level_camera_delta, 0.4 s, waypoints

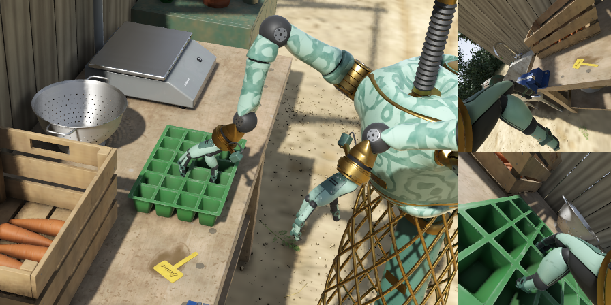R 11 1020 1374, 0 100 0, -98 0 21, 56, tips 13 6 104, 18 74 105, 4 74 105. L 236 843 1011, 0 100 0, 84 0 54, 81, tips 13 10 103, 18 -89 104, 3 -89 105. Camera 1942, 5 56 82, 100 -8 0

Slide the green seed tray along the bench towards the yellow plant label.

R500496500500500500507t500496500i500504500m500504500 L500500500
